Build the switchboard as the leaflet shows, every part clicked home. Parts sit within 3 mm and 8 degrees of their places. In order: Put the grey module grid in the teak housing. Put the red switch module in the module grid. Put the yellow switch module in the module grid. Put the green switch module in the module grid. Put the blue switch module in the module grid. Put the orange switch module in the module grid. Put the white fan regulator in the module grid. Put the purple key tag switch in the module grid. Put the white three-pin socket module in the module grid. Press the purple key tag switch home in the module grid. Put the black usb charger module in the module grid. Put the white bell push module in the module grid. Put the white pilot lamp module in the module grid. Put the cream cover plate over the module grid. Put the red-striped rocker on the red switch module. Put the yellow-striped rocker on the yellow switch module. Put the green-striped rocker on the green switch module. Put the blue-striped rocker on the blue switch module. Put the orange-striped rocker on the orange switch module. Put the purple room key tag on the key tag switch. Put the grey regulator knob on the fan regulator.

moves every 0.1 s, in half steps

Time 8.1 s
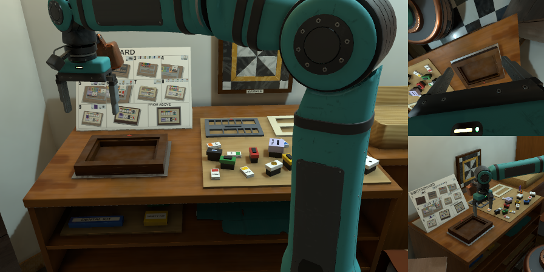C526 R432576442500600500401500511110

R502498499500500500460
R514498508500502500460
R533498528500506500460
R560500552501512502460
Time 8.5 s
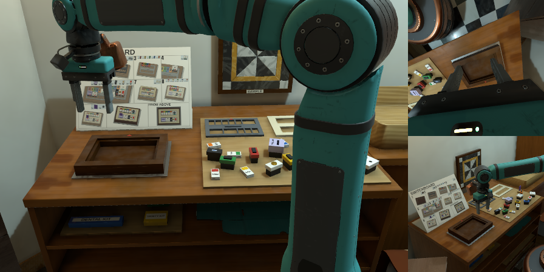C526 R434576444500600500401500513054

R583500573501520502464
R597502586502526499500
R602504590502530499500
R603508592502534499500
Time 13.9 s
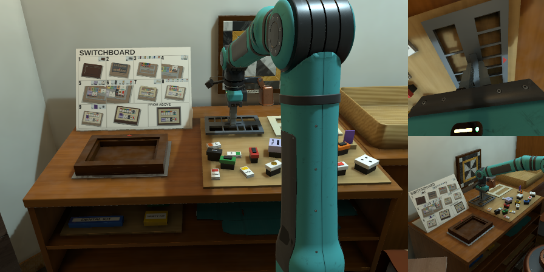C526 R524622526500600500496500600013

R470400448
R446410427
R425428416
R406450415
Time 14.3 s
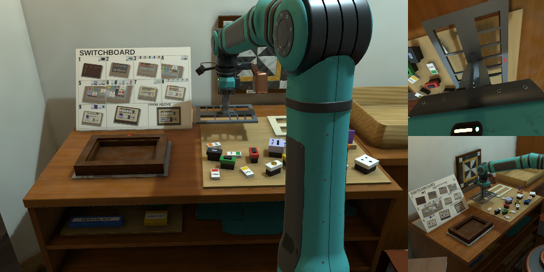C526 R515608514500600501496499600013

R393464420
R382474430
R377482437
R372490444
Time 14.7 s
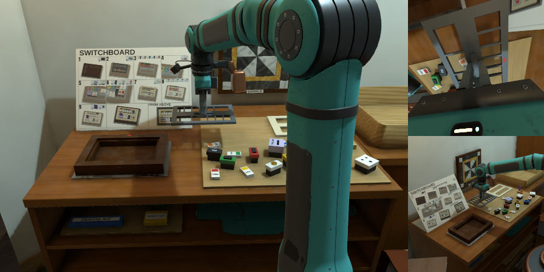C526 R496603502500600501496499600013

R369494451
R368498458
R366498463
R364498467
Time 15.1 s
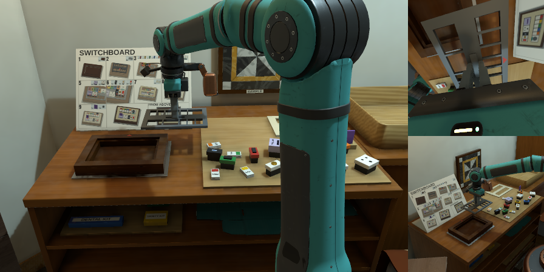C526 R474603495501600500496500600013

R361496471
R361500475
R365502478
R379506482
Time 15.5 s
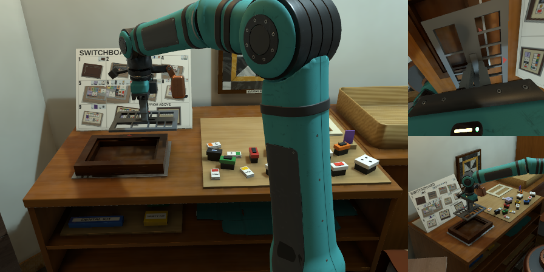C526 R451604491501600500496500600013

R394512485
R426520490
R456524494
hold
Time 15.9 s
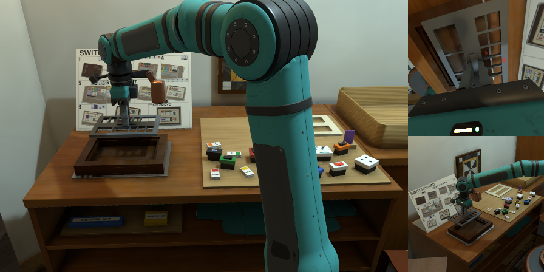C526 R439607490500600500496500600013

R495508498500498500500
hold
R501498497
hold
hold
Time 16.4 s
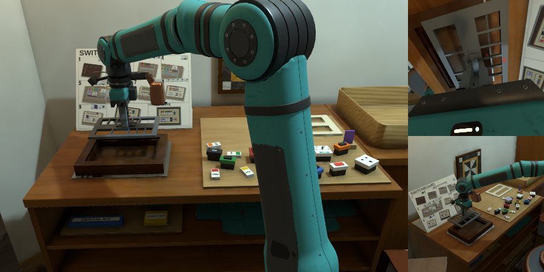C526 R438608490500600500495500600013

hold
R503500476504500498500
R504504452507500496500
R506514431509502495500
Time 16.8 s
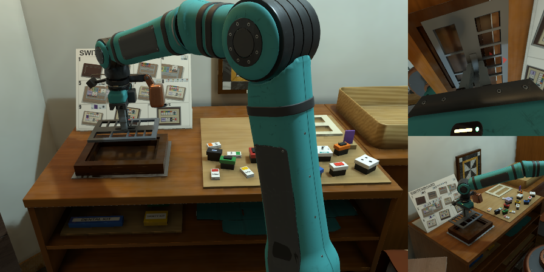C526 R438609485502600502495498600013

R505522429507502496500
R503532444
R503536464502500499500
R503532480
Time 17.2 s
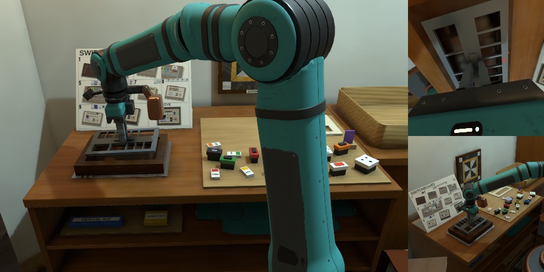C526 R439615477503600505496495600013

R502524492
R501516497
R501508497
R500504496
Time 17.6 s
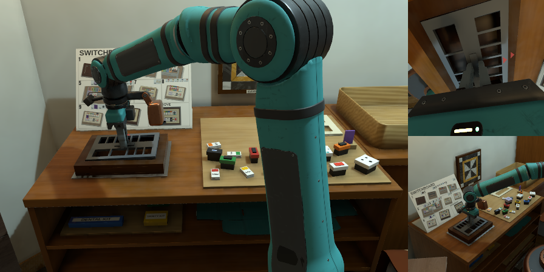C526 R439618476503600505496495600013

R498500492
R496500493498500501500
R498502496495500503500
R501504497493500504500
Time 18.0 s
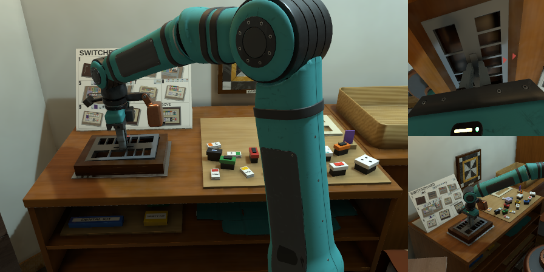C526 R438619476502600503496497600013

R502504499494500506500
hold
hold
R502496499498500501500
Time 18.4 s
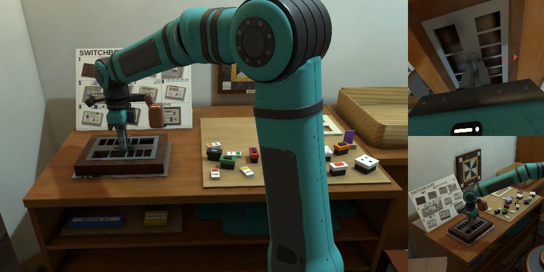C526 R438619476501600501496499600013

R501496497
hold
hold
R502504499
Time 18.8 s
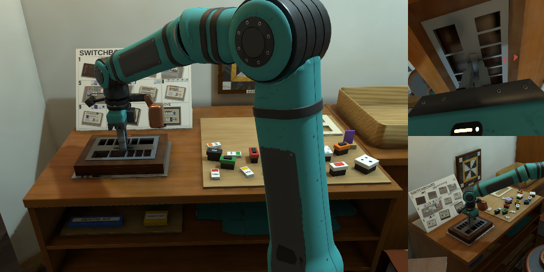C526 R438619476500600500496500600013

R502512499
R502518499498500501500
R501520497
R501522497
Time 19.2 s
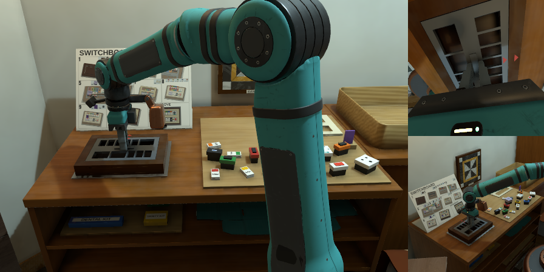C526 R439620476500600500496500600013

R501518497
R501512497
R501504497
R501502497
hold
hold
R501496497
R502492499
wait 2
R502492499500500500510
hold
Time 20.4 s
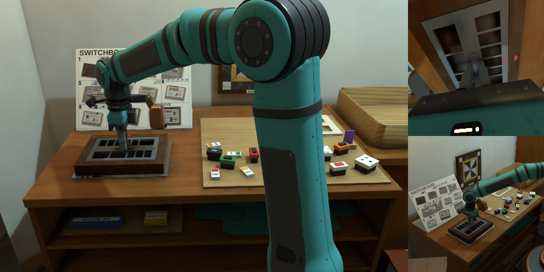C526 R439620476500600500496500600014

hold
hold
hold
hold
R514476497
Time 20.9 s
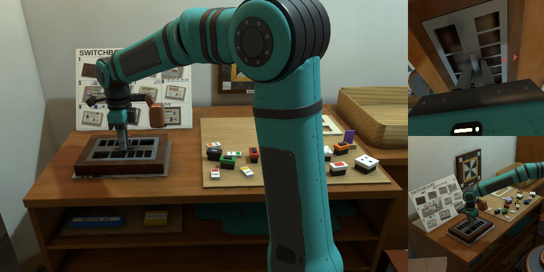C526 R439620476500600500496500600023

R529456495
R567448493
R603456492501500502534
R629474491500500500500
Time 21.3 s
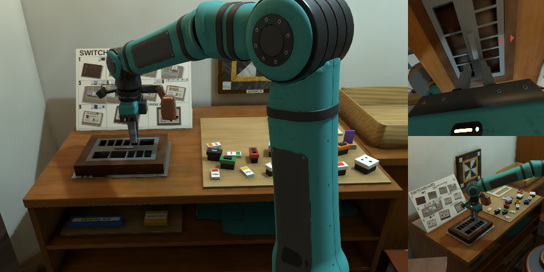C526 R450613475500600500496500600034

R640484490
R640492490
R642496489
R643498491
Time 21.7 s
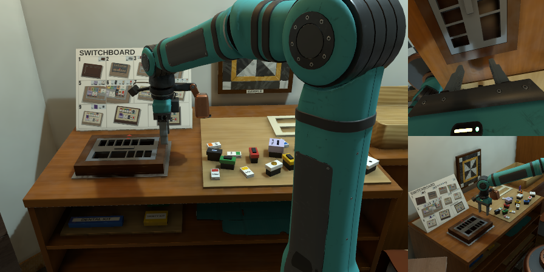C526 R473611474499600500496500600057

R643498491
R643498491
R642498489
R643498491
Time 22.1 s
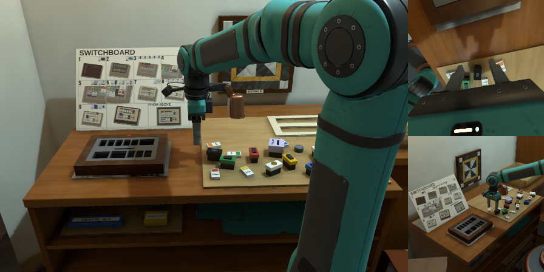C526 R497611473499600500496500600057

R645500490
R643500491
R642500489
R631502490
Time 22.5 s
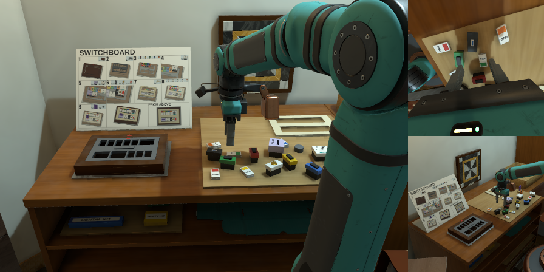C526 R521612472499600500496500600057

R619508492
R592514493
R563520495
R535516497
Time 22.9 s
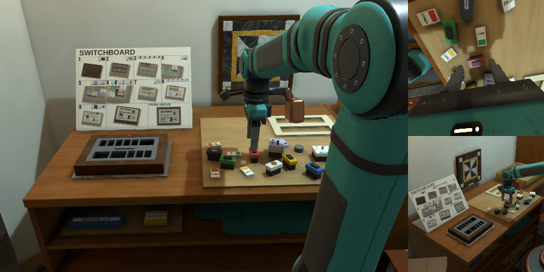C526 R535614471499600500496500600057

hold
hold
hold
hold
R501514497
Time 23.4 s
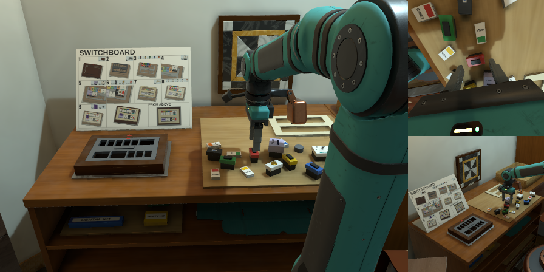C526 R537615471500600500496500600057

R501530497
R501540497
R501536497
R499522498
